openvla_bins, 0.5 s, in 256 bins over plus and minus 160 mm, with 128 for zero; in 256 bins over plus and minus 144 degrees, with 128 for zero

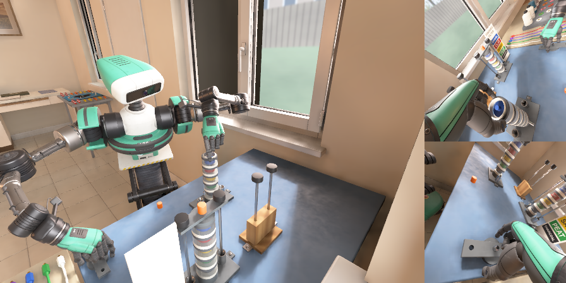R -349 351 647, 4 91 40, 96 -15 24, 48, tips 15 4 124, 15 89 125, 7 44 74, -10 40 66, -22 39 60. L -12 45 789, 3 92 40, -9 -40 91, 35, tips 15 -13 124, 15 -82 125, 6 -45 63, -10 -42 56, -22 -41 51. Base. Camera 583, -5 -91 -41

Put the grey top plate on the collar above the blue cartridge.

128 129 128 128 127 128 94 128 133 128 128 124 128 128 128 128 128 128 128 128 128 128 128 128 129 128 128 128 51 128 128 128 128 128 128 128 128 128 128 128 128 128 128 128 128 128 128
